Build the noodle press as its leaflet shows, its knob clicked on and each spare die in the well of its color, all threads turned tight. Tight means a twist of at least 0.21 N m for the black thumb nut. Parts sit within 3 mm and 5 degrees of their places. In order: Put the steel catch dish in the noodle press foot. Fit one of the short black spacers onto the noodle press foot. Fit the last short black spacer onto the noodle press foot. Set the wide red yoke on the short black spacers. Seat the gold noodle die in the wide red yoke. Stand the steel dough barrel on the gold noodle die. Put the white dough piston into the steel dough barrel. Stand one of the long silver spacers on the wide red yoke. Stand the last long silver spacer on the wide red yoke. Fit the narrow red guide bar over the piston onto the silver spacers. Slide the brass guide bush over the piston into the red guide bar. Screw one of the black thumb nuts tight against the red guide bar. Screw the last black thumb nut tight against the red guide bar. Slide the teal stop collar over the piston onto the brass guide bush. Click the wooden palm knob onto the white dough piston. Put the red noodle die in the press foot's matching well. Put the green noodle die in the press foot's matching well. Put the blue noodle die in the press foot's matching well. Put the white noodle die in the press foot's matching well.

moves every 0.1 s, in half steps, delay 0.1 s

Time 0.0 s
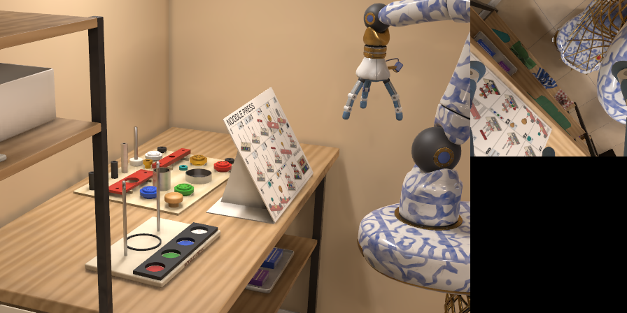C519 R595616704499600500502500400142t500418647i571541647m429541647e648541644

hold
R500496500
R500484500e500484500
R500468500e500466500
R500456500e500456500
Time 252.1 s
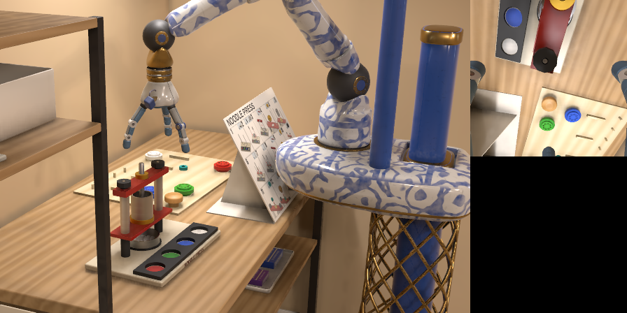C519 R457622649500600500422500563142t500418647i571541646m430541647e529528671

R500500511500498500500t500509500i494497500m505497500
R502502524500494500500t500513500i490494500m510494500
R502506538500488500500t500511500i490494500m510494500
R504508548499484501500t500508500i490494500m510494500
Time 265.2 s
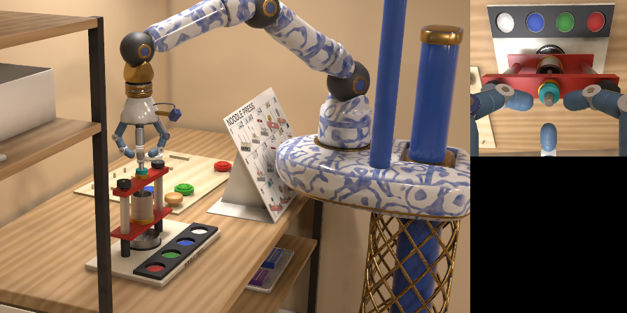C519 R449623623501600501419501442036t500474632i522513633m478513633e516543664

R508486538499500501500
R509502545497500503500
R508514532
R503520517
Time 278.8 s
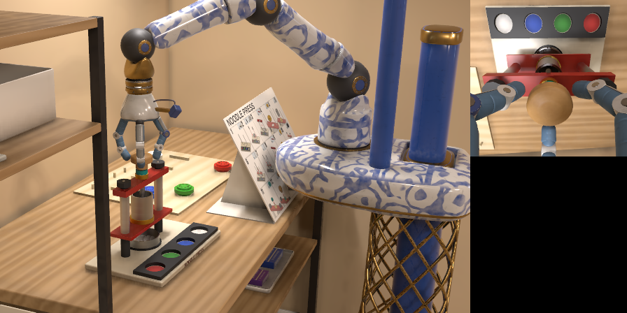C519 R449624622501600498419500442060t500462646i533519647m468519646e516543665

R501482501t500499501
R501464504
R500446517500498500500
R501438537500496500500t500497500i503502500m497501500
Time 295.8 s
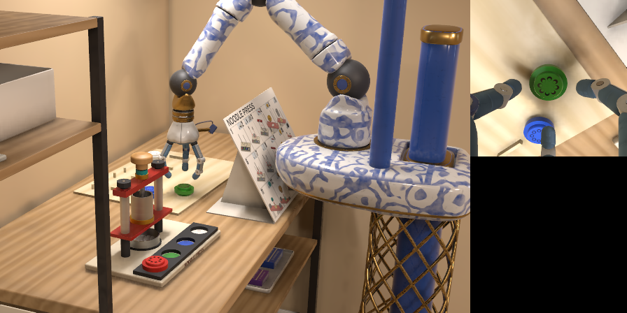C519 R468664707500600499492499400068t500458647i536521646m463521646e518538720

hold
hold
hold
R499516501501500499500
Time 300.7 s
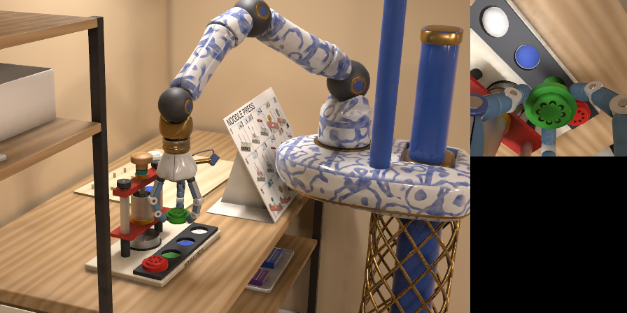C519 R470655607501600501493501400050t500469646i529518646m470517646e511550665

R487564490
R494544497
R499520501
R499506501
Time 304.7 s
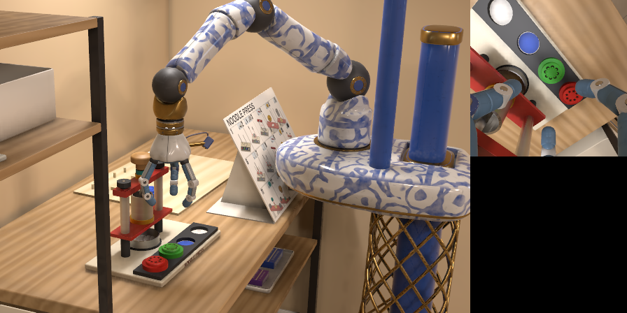C519 R467639606500600499493499400068t500458647i536521647m463521646e513546666

R491400533
R488406544
R484422560
R480446575
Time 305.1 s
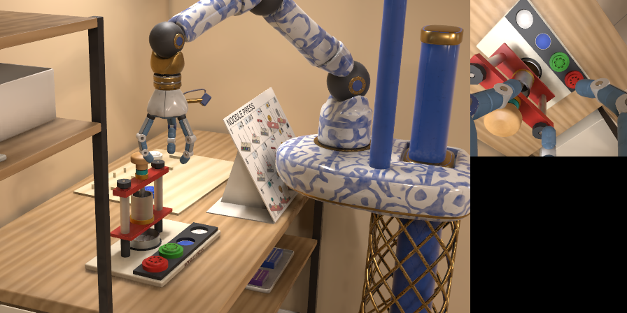C519 R465616613500600499493499400068t500458647i536521647m464521646e518537673

R475478587
R472508595
R472528598e497494555
R472538595
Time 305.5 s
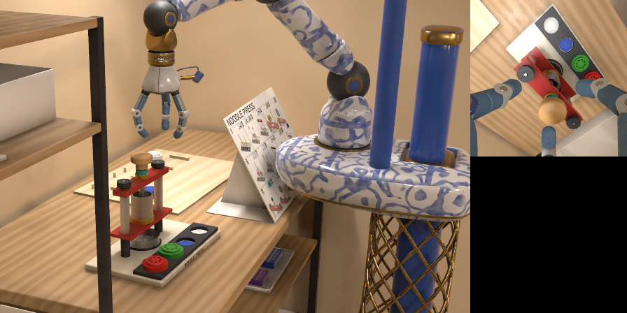C519 R459611635501600499493499400068t500458647i536521647m464521646e520531687

R473548594
R475554590
R475558587501500501500
R476562585
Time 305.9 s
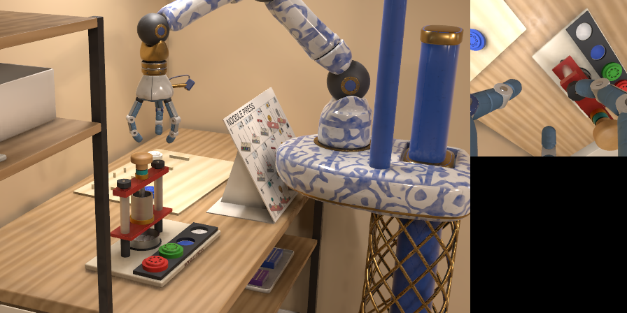C519 R454621653501600499493499400068t500458647i536521647m464521646e518532694

R480566584
R482566582
R483566581
R484566579
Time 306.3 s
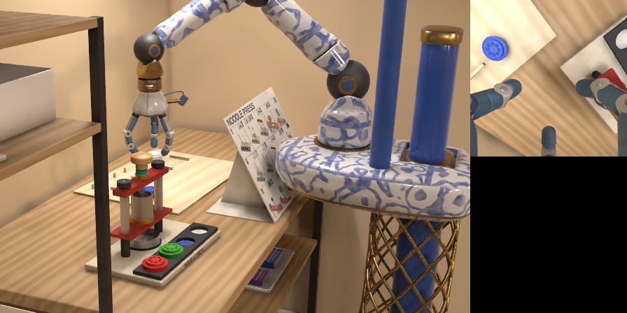C519 R449637674501600500493500400068t500458647i536521647m464521646e513538704

R487568582
R489570581
R490572574
R493572565
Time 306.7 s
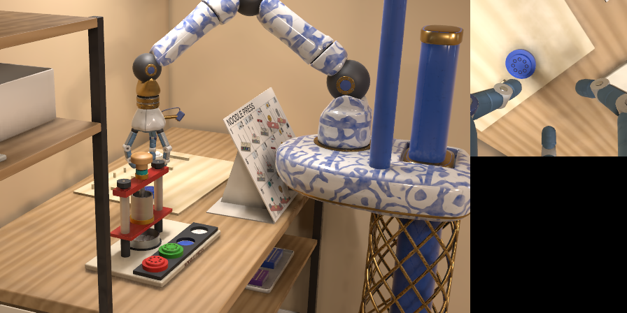C519 R446651690501600500493500400068t500458647i536521647m464521646e510544711

R495562548
R498548528
R500530511
R501512504
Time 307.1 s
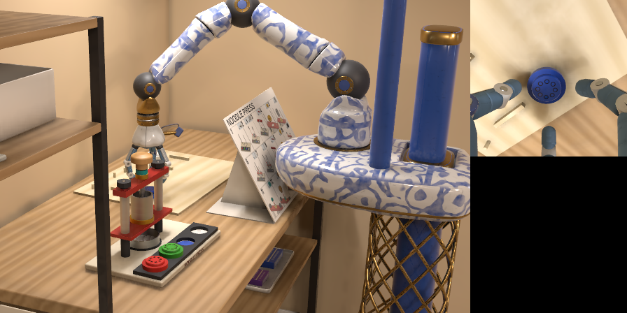C519 R445664701501600500493500400068t500458647i536521647m464521646e506552716

hold
R500498500
hold
R500508500
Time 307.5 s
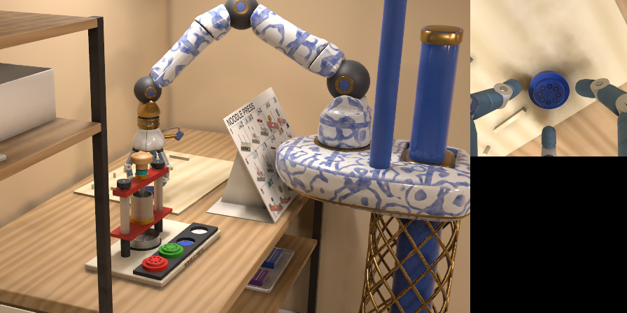C519 R445666701500600500493500400068t500458647i536521647m464521646e506552716

R500524500
R499534499501500501500
R499536499
R500530500t500505500i496498500m504497500
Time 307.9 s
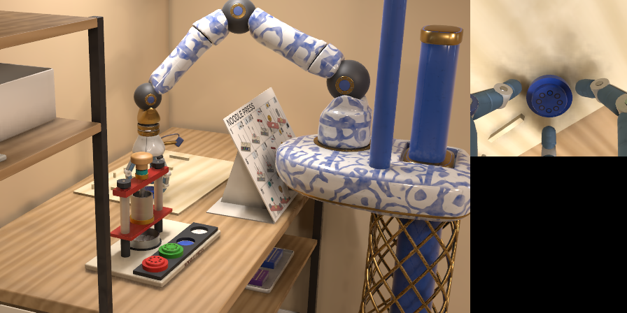C519 R445672701500600501493501400068t500458647i536521647m464521646e504555716

R500516500
Rt500505500i496497500
R500500500t500505500i496497500m504498500
Rt500505500i496497500m504498500
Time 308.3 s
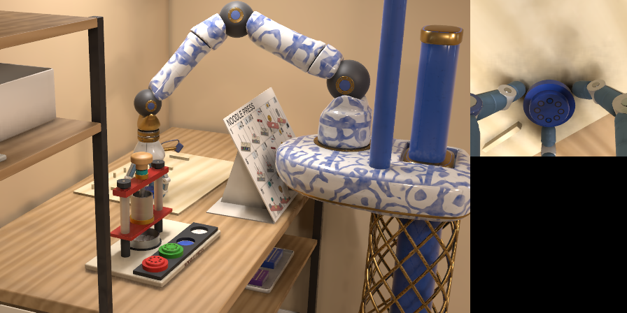C519 R445675701500600501493501400059t500463647i532519647m467519646e503558715

Rt500505500i496498500m504498500
Rt500501500i499500500m504498500
Rt500502500i498499500m501499500
Rt500506498i493495498m506496498
Rt500511497i487492496m511494496
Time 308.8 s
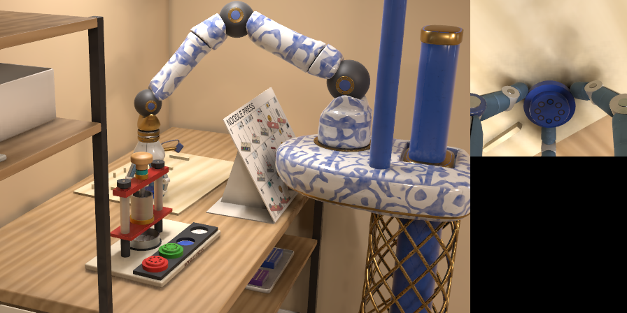C519 R445675701500600501493501400053t500466647i530518647m470517647e503558715

Rt500512496i485491495m514492495
hold
Ri486491495
hold
R501488499
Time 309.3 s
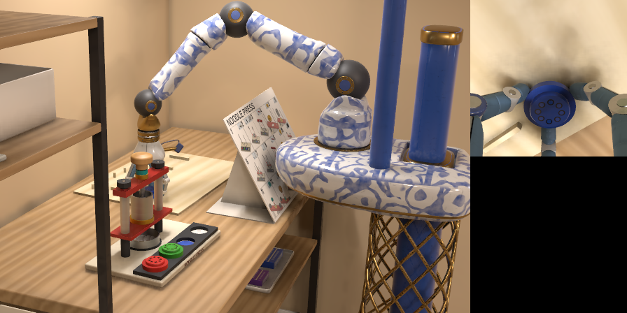C519 R445675701500600501493501400050t500468646i529517647m471517646e503558715

R501470499
R501448499
R503426497
R505410489
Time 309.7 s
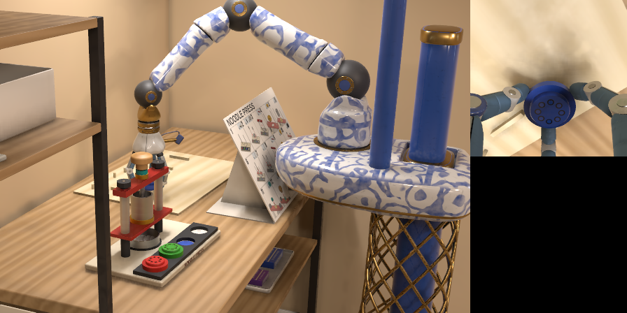C519 R445664700499600501493501400050t500468646i529517647m471517646e507551715

R508400480
R514400471
R519402460
R525410449
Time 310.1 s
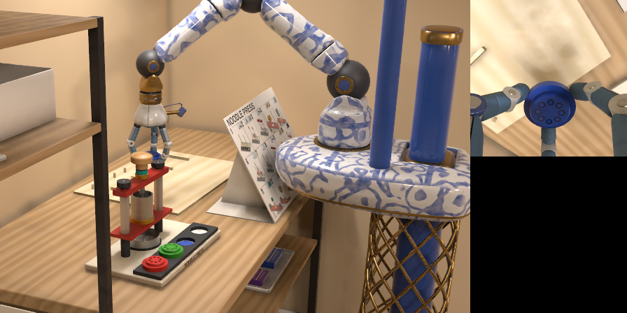C519 R447645696499600501493501400050t500468646i529517647m471517646e513541713

R531422436
R538434426
R545446419
R551460413
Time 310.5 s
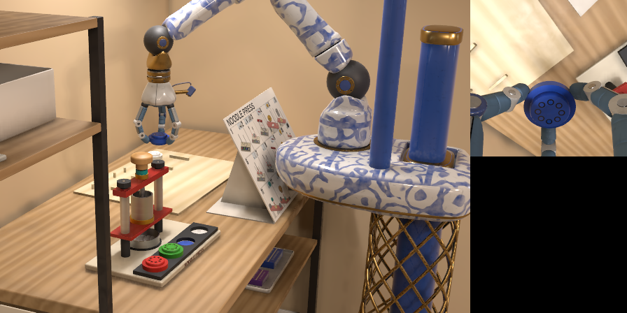C519 R455629681499600501493501400050t500468646i529517647m471517646e522530707

R557474413
R561486414
R565496415i486490495m514494496
R567508417
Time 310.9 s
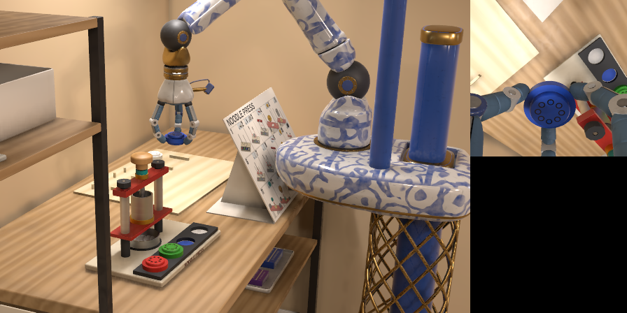C519 R468624661499600501493501400050t500468646i529517647m471517646e529524699

R565522418e504496470
R552536420e487510468
R534550419e470524459
R513562418500500500500
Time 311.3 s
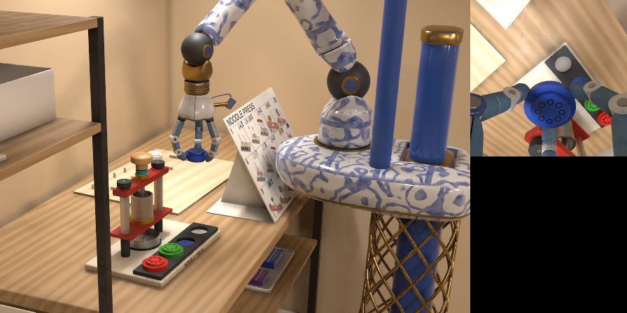C519 R481632641500600501493501400050t500468646i530517647m472517646e528525689

R493570424
R480578431
R474584441m513492496
R477588455
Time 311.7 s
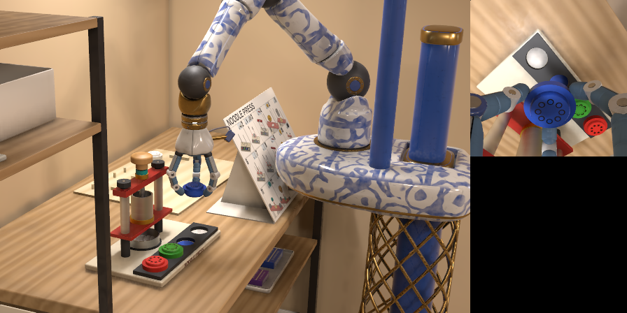C519 R478647627500600502493502400050t500468646i530517647m472517646e519534679

R480590469
R486578483
R493556493
R496532499
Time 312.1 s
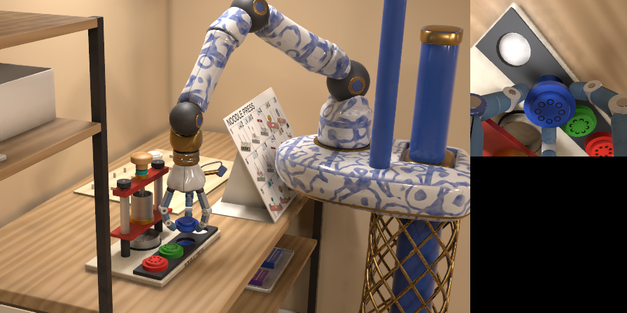C519 R475665620500600501493501400050t500468646i530517647m472517646e510548670

R499514501
hold
hold
hold
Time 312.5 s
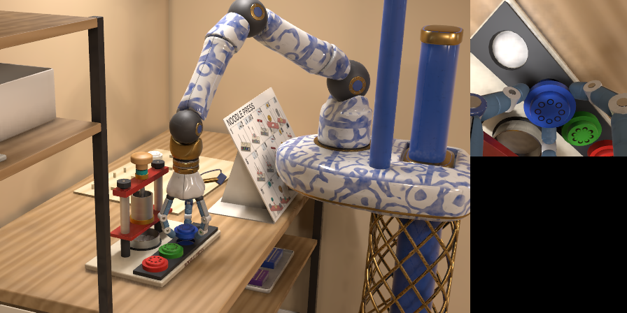C519 R475668620500600501493501400050t500468646i530517647m472517646e508551669

R499500501
R499504501499500499500
R499506501
R499508501499500499500i485492495m512492496
R501508501
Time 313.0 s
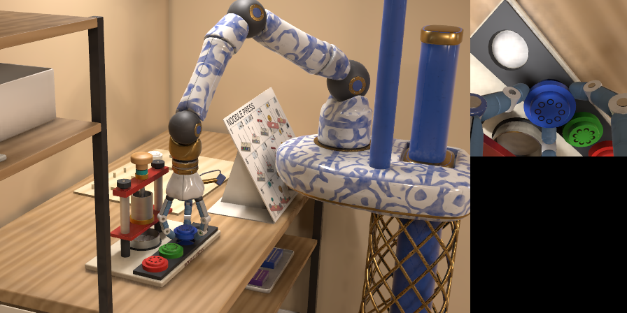C519 R474669620500600500493500400050t500468646i530517647m472517646e508551669

R501508501
R500508500
R500508500
hold
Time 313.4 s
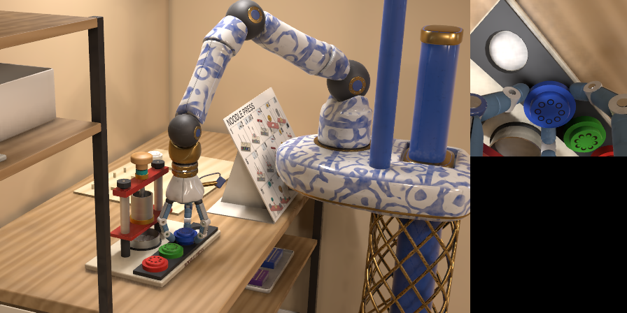C519 R474671621501600500493500400050t500468646i529517647m471516646e507552669

R500502500
R500500500
hold
Ri486490494m513493495
Rt500505499i493495498m507496498
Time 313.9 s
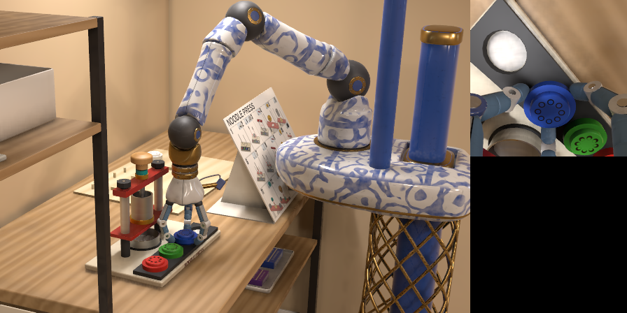C519 R474671620501600500493500400050t500468646i529517647m471516646e507553669

Rt500501500i500500501m500500501
Rt500499500i501501500m499500500
Rt500499500i501501500m498501500
Rt500498499i501501499
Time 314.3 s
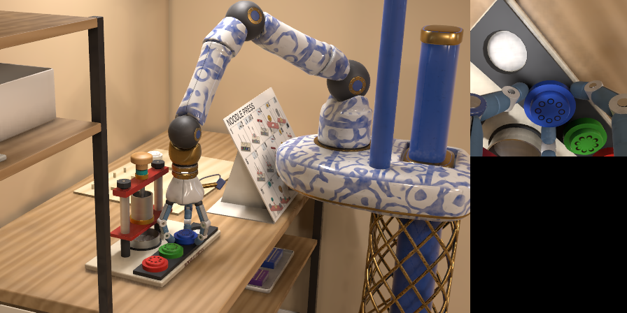C519 R474671621500600500493500400054t500466647i531518647m470517647e507553669

Rt500497500i502501500m498501500
Rt500493500i506503500m493504500
Ri505503500
hold
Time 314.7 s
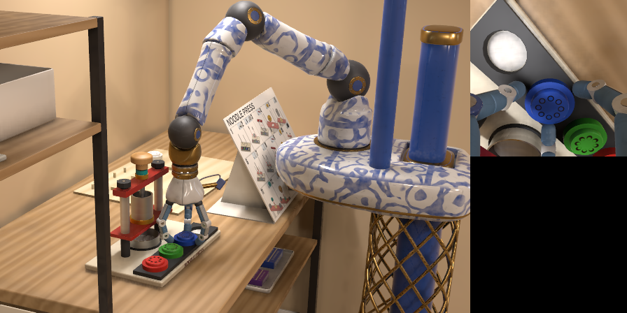C519 R474671621501600500493500400062t500461647i534520647m467519647e507553669

Rt500498500i501501500m497502500
R500490500m499501500
R500474500
R500454500m501500500
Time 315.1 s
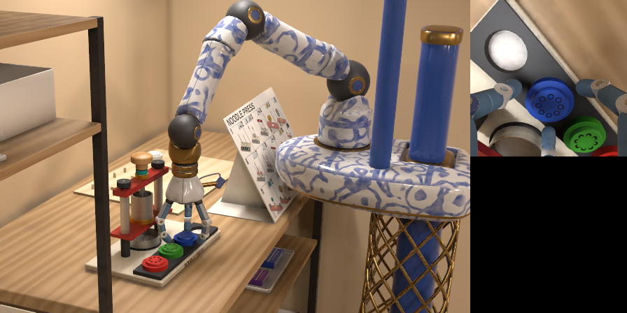C519 R474670621500600500493500400068t500458647i536521647m463521646e507552669

R500436500
R499420501
R500410503
R500404506
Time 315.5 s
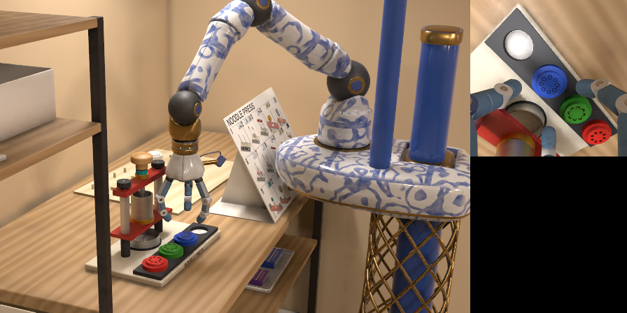C519 R474654621500600500493500400068t500458647i536521647m463521646e511545673

R499400510
R497394517
R496394524500502500500
R496398535
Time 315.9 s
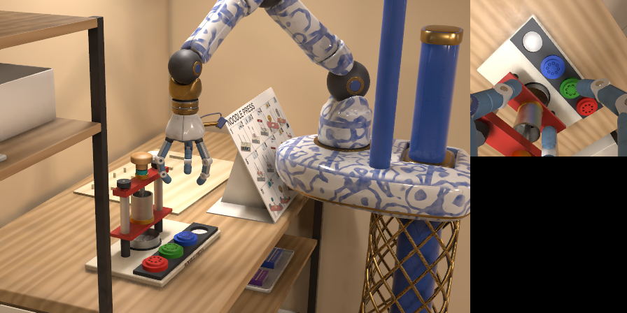C519 R474632624500600500493500400068t500458647i536521647m464521646e519534679

R492406548
R491414564501502499500
R489428578
R486448589501502499500
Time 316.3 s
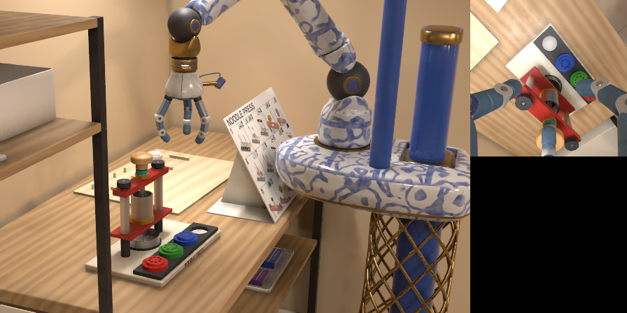C519 R472610638500600500491500400068t500458647i536521647m464521646e530523689

R483470601501504499500
R481488606
R481502606501504501500
R476514602
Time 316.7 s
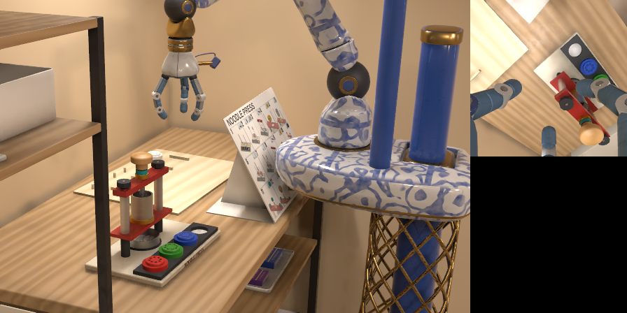C519 R469606658500600500489500401068t500458647i536521647m464521646e535520696

R473522602
R471528599501504499500
R469532598
R465538597501504501500
